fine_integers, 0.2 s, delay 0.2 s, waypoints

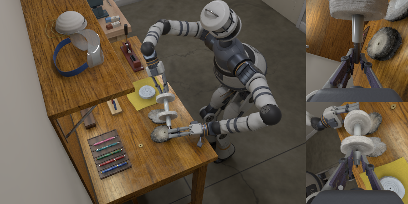R 461 64 959, -11 50 -86, 86 -39 -34, 22. L 515 274 866, 95 -31 -5, -16 -34 -93, 14. Camera 867 1054 2057, -22 -63 -74, -92 39 -6
46119,6355,95937,-22558,-13354,-2207,2218,51550,27423,86611,-14074,13235,-16662,1427

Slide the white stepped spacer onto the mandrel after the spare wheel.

46445,7454,95621,-22577,-13356,-2219,13,51531,27412,86673,-14063,13242,-16731,0
